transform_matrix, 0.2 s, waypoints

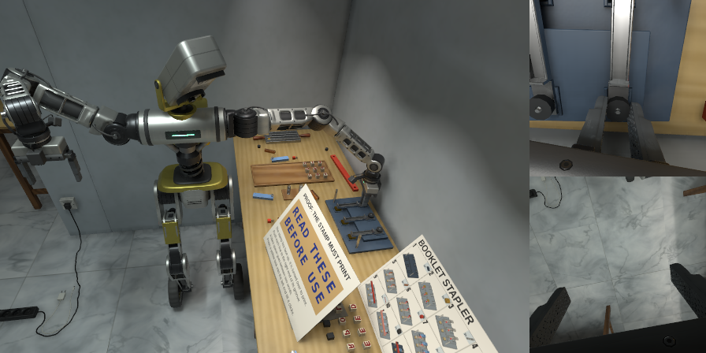R 317 -341 421, 0 0 -100, 0 100 0, 110. L 139 733 52, 0 0 -100, -98 19 0, 23. Base. Camera 1096 109 1009, -77 14 -63, 15 99 4
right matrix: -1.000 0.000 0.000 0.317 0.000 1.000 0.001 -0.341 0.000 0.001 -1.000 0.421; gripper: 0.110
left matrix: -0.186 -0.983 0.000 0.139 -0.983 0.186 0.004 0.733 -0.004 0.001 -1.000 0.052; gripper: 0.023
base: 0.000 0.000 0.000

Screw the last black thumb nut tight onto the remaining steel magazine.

right matrix: -1.000 -0.001 0.000 0.317 -0.001 1.000 0.001 -0.340 0.000 0.001 -1.000 0.421
left matrix: -0.518 -0.855 0.001 0.138 -0.855 0.518 0.004 0.732 -0.004 0.001 -1.000 0.051; gripper: 0.018
